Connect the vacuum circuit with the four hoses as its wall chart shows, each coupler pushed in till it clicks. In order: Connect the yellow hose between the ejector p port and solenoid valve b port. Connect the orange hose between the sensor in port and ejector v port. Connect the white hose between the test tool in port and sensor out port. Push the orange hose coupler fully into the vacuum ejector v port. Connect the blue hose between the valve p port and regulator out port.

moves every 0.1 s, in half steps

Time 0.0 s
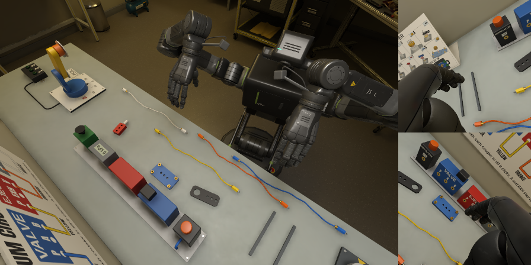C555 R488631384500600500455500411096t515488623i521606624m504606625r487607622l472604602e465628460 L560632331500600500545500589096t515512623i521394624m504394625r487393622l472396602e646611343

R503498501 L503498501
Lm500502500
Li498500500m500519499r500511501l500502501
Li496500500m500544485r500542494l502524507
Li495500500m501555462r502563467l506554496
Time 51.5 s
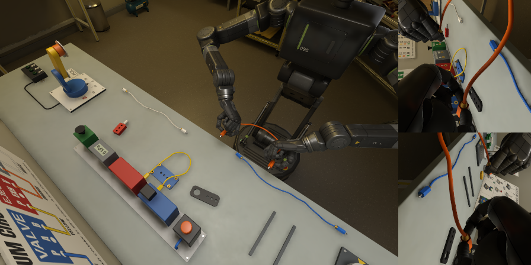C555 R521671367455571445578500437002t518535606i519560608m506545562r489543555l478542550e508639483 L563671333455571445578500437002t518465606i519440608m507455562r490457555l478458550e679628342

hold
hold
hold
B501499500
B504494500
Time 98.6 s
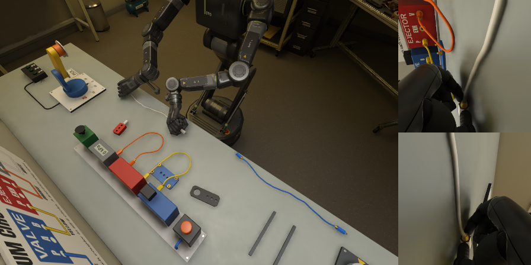C555 R392700460441564549437501422003t517534606i518561607m506543573r490540565l479539559e429658533 L478700390560564452563499578005t517467606i518437608m506457574r490460566l479460559e541652437

Rt503519488i504480487m500500497r500500497l501500497 Lt502487492i503515491m500500497r500500497l500500497
Rt503518489i504481489m500500497r500500497l501500497 Lt503480489i504520488m500500497
Ri504481490m500500497r500500497 Li504519489m500500497r500500497
Rm500500497r500500497l500500498 Lm500500497r500500497l501500498
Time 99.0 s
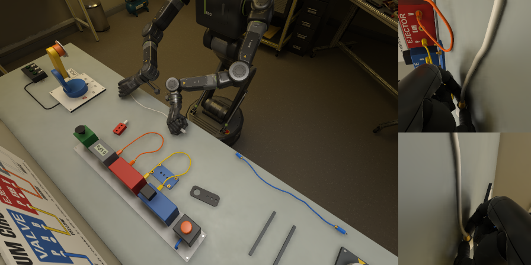C555 R392700460441564549437502422002t517535605i518561607m506543569r490540562l479540556e429658533 L478700391560564452563499578001t517464605i518439607m506457570r490460563l479460556e541652437

R505510504502500499500m500500497r500500497l500500498 Lm500500497l501499498
Ri504481489m500500497l500500498 Lm500500497r500500497l500499498
Rm500500497r500501497l500501498 Lm500500497l500500498
Lm500500497r500499497l500500498
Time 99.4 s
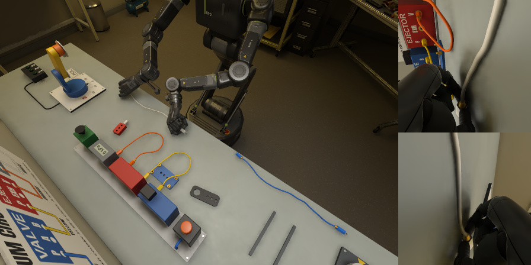C555 R392700460441564549437501422002t517536606i518561607m506543566r490540558l479540553e429658533 L478700391560564452563499578001t517464605i518439607m506457567r490460559l479460554e541652437

R502508504m500501497l500501498 L505510504
R502498504500502500500r500501498 L505500504502500499500m500499497r500499498l500499498e502494495
R503486505 L505486504500500500500
R505470504498496501500e483488511 L505470504498504501500
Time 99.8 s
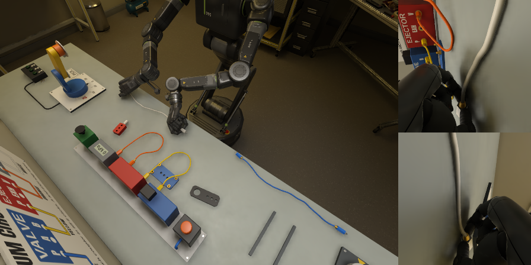C555 R392699460441564550437502423002t519535606i518560607m506544563r490541556l478541551e429658533 L478699391560564452563499578002t518464606i518439607m506456563r490459557l478459551e542652436

R506454503496486502500t502517490i504483490m500501499r499502499l500501499 L501454506496512502500t502484489i503517490m500499499r499499499l500499499
R513442502496470500500t500513492i502487493 L499442512499530503500t501488492i503513493m500499498
R515438503499456498500t499508495i501491496m500501498l500501499 L499436516501546502500t500492495i501509496r500499498l500499499
R519436501499446498500t499507495i502492496m500500499 L498434517504554503500t500493496i499508496r500499499
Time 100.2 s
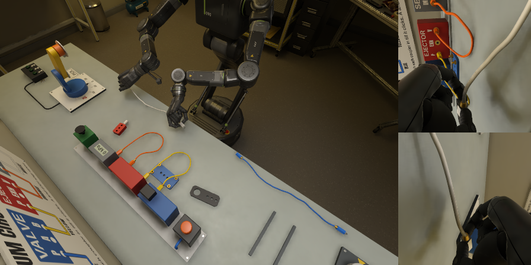C555 R393690460433565537451500413003t519535606i518560607m506546562r490543556l478542550e422655541 L478690392550564442575500566002t518464606i521440607m506455562r490458556l478458551e550648431

R521440498498444496500t500510494i502490495 L494440519504556503500t500491495i499510495m500500501r500498499
R525444496498442496500t500512493i502488494m500500501 L490444521504556503500t501488493i501512494r500499500
R524446494500442496500t501514491i503486492 L488448524503558501500t501486492i502513493e564462476
R528450492500442496500t501516490i503485491e464462552 L487450527503558501500t502484490i503515491e559458478
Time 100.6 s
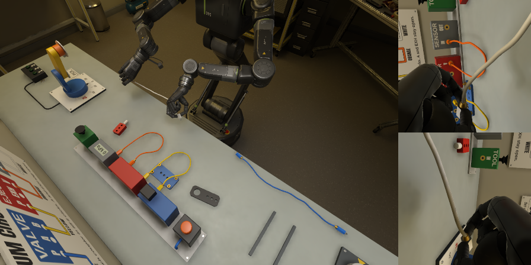C555 R398678458425566507492500400003t518534606i518559607m506546562r490543555l478542550e414650552 L474678396522566428596500529002t518465606i518440607m506455562r490457555l478458550e563642426

R531452491500444496500t502518489i504483489l500500501e468460546 L483454529504558500500t502482488i504517489
R535458489500444496500t502519488i504482489e472460542 L482458530504556500500t502481488i504518489
R534466487500444496500t502521487i504480488 L481466528504556500500t502480487i503519488
R536480486500442496500 L479478529504556500500
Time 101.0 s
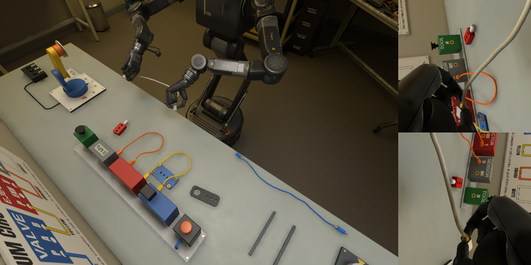C555 R405671454430568479529500404003t518534606i518559608m506546562r490543556l478542551e409643560 L470671402494568427600499492002t518465606i518440608m506455563r490457555l478458550e573635423

R536490483500442496500 L476490533504558500500
R540498481503442496500 L473498534504558500500
R540498481503444496500 L473500534504556500500
R536500483501450497500 L475498531504550500500
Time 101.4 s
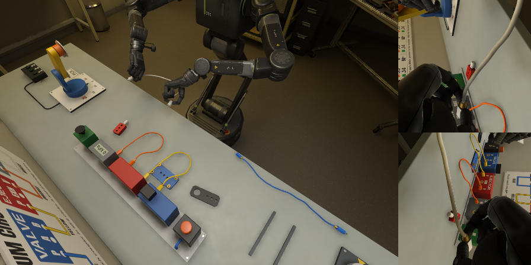C555 R413671450443570456562501421003t518534607i518559608m506546562r490543556l478542551e406637564 L463671408469569435590499456002t518465606i519440608m506455563r490457555l478458550e577629422

R530498484501456497500 L478498527504544500500
R525498487501466497500 L482498523502534499500
R518496491501476497500 L486498516502526499500e486470494
R512498496501486497500t501520487i504482488l501500500 Lt502481488i503518489e491478496
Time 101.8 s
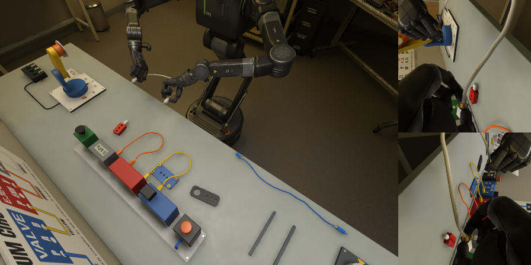C555 R417670447454570446577500436003t518534607i518559608m506546562r490543556l478542551e405633563 L460671412456571444578500438002t518465606i519440608m506455563r490457555l478458550e575623421

Rt501516490i503486491m500500499l501500499 Lt501485491i502514492m500500499
Rt500511493i502490494r500501499 Lt500490494i501510495r500499499
R501498502t500510494i502491495 Li501509496
hold
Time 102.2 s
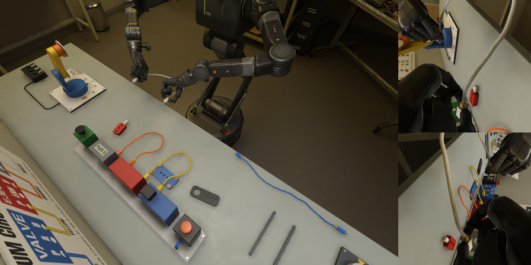C555 R418670447456571445578500437003t518534606i519559608m506546561r490544555l478542550e404632563 L459671413456571445578500437002t517465606i518440608m506455562r490456555l478458550e575622420

Rm500500501 L501498502m500500501r499500500
hold
L500498504
Rt501510495r500499501l500500501
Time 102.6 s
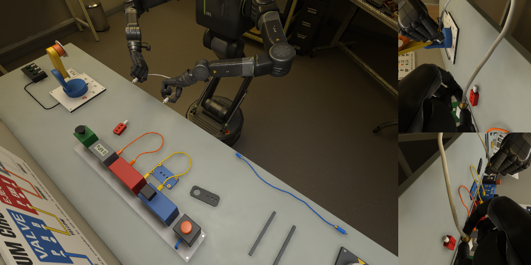C555 R417671447456571445578500437003t517534606i519559608m506546562r490544555l478542550e404632563 L459671413456571445578500437002t517465606i518440608m506455563r489456555l478458550e575622420

hold
hold
hold
B506500500
B517500500
